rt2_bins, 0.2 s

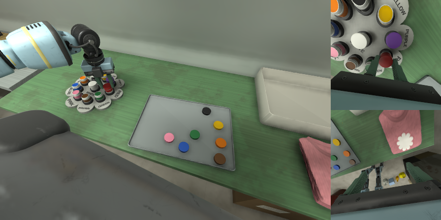R 394 -303 1084, 0 0 -100, 0 -100 0, 110. L 490 474 908, 0 0 -100, 59 -81 0, 36. Base. Head 25 52. Camera 177 32 1317, 56 26 -78, 42 -91 0

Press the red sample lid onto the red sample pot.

0 128 128 128 128 128 128 0 128 128 127 128 128 128 186 128 128 128 128 128
